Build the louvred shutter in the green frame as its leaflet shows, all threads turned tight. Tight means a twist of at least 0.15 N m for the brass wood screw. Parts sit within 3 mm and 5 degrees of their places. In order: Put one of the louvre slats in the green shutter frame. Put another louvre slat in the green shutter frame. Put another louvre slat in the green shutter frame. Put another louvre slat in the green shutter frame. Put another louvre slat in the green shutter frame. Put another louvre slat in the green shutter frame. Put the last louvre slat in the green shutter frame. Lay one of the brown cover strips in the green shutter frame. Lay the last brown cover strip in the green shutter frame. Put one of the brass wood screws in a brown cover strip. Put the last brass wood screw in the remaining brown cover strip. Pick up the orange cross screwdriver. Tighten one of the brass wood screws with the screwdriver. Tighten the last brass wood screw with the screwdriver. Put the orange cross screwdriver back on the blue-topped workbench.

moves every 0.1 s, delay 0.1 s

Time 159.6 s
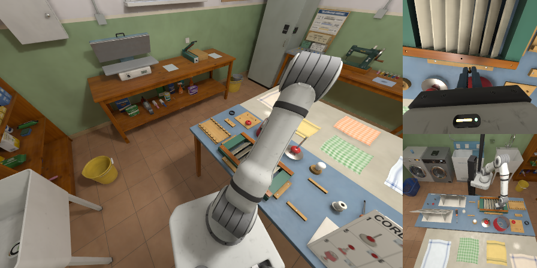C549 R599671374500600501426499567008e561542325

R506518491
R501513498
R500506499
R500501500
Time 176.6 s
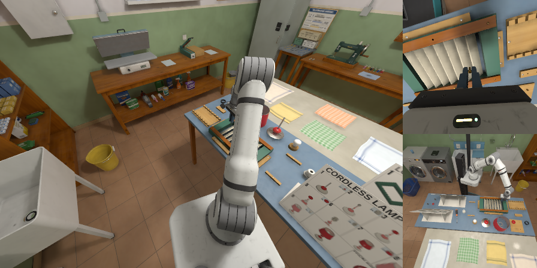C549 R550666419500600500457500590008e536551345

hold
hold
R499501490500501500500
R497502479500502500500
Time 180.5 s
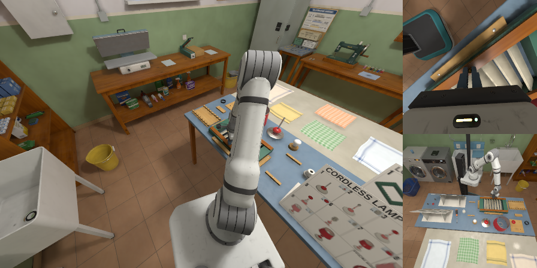C549 R545685386500600500502500600008e535545340

R499501502500513500500
R499502501500509500500
R499502499
hold
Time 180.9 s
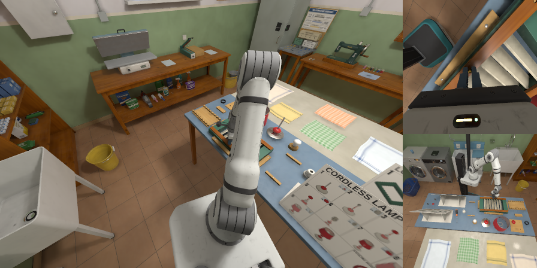C549 R545685386500600500518500598008e535545340

hold
R500500499
R500498499
hold
hold
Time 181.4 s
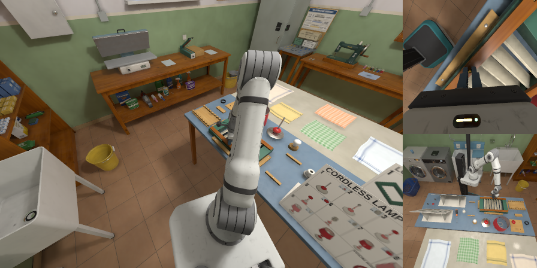C549 R545684386500600500518500598008e535545339

hold
R500500500500483500500
R500501500500467500500
R500501500500463500500
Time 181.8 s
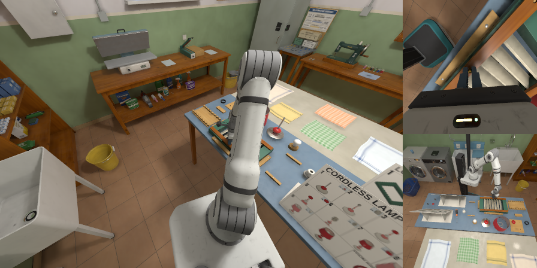C549 R545684386500600500503500600008e535545340

R500501500500471500500
R499501500500488500500
R498502500500504500500
R498501499500513500500
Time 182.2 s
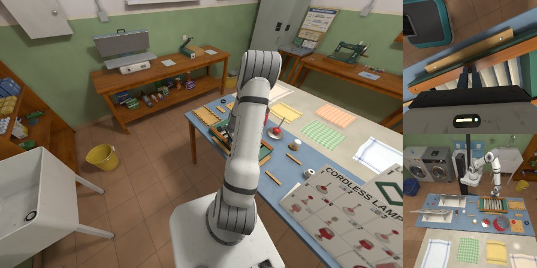C549 R545685386500600500473500596008e535545340

R500501498500514500500
R502500498500514500500
R503500499500515500500
R502499502500515500500
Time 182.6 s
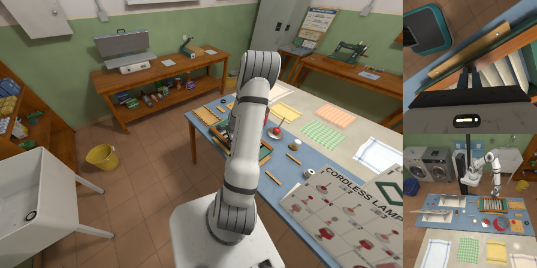C549 R545685386500600500492500600008e536545340

R501499503500515500500
R500499503501515500500
R498500502501514500500
R499500501501509500500
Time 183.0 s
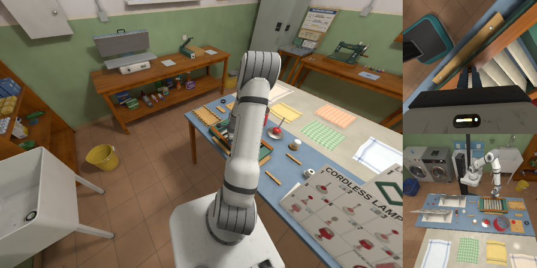C549 R545685386500600500512500599008e535546340

R499501500
R500501500500501500500
hold
hold
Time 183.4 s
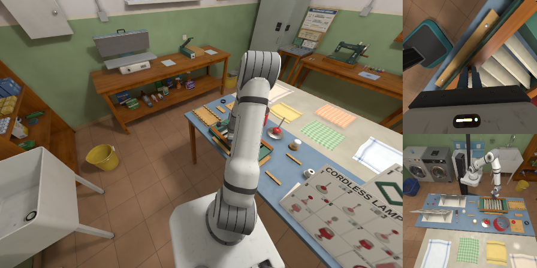C549 R545685386500600500518500598008e535546340

R500500500
R500498500
hold
hold
R500498500500500500512
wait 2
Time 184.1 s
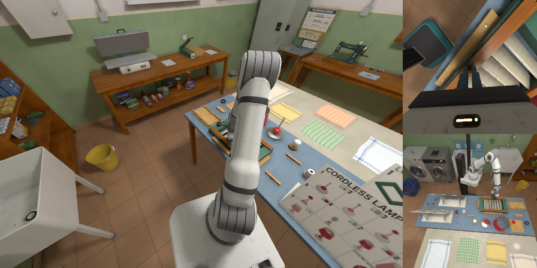C549 R545685386500600500518500598011e535545340

hold
R500498499
R500489499
R501478499
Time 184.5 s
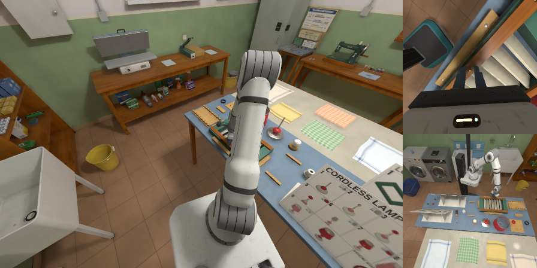C549 R545683386500600500518500598020e535544339

R509464496500504500500
R521457491499510500536
R541466484498519500500
R556483478497526499500
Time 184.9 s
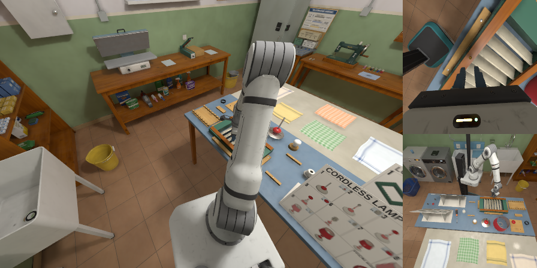C549 R553669383500600499531501595023e537536328

R565495475497530499500
R566497475497530498500
R567497474497530498500
R567497474497530497500
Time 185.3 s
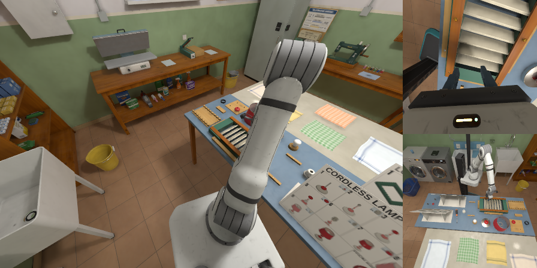C549 R579667373500600495566504575056e550536323

R567498474497531497500
R566498474497531497500
R567498474497531497500
R567497474497530496500
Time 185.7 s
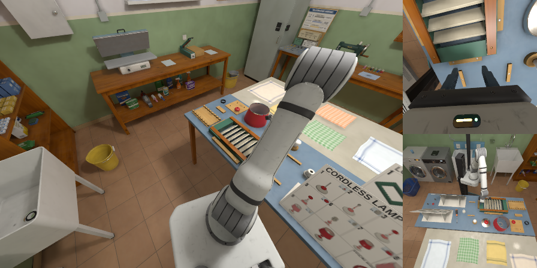C549 R606666362500600491592504540056e562539319

R567497474497530495500
R566497473497530495500
R566498472497530495500
R565499470497529495500
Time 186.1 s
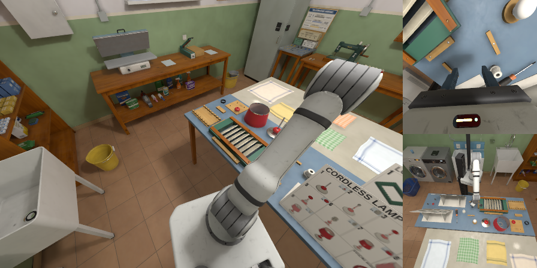C549 R632664351501599487600499499056e575545315

R563500466497527495500
R558502461498524495500
R550505456498519495500
R540508453498513496500
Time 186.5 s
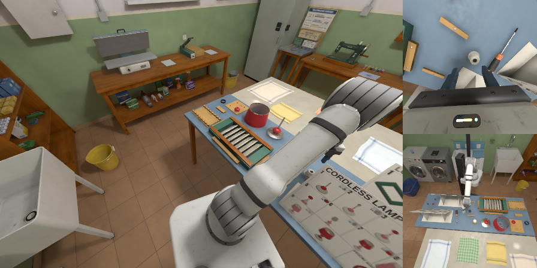C549 R655665335502599484594493466056e587552309

R528512460499508497500
R519516470
R511518481
R507516487
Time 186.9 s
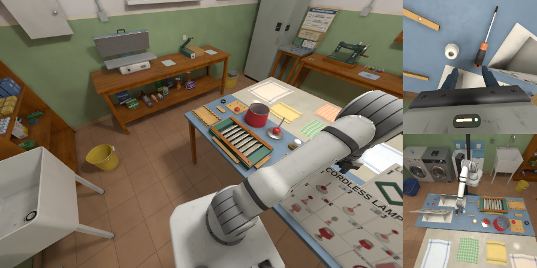C549 R664671322503598483591491459056e594556304

R504510493
R502505497500501500500
hold
R500500500
